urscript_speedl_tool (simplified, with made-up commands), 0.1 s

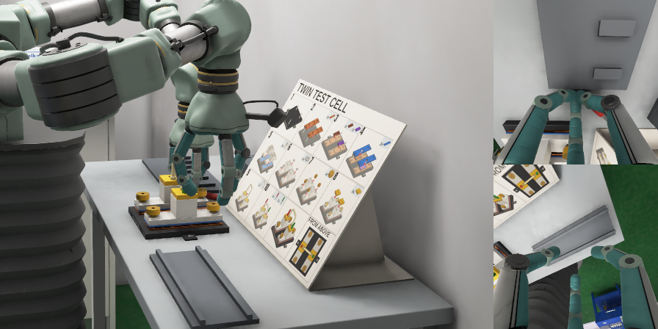R -33 364 1180, 0 100 0, -64 0 -77, 55, tips 0 -36 146, 31 18 147, -31 17 147. L -99 511 1668, 0 100 0, 64 0 77, 0, tips 0 7 145, 6 -3 145, -5 -3 146. Base. Camera 535, 1 27 96, 100 -4 0

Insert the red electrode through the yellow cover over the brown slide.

right: speedl(in_tool([0.000, 0.000, 0.000, 0.00, 0.00, 0.00]), a=5)
right: rq_move(156)
right: set_thumb([0.000, 0.000, 0.000])
right: set_index([0.000, 0.000, 0.000])
right: set_middle([0.000, 0.000, 0.000])
left: speedl(in_tool([-0.010, 0.008, -0.130, -0.17, 0.00, 0.34]), a=5)
left: rq_move(215)
left: set_thumb([0.000, 0.022, -0.001])
left: set_index([0.024, -0.007, -0.004])
left: set_middle([-0.025, -0.006, -0.005])
set_base([0.000, 0.000, 0.00])
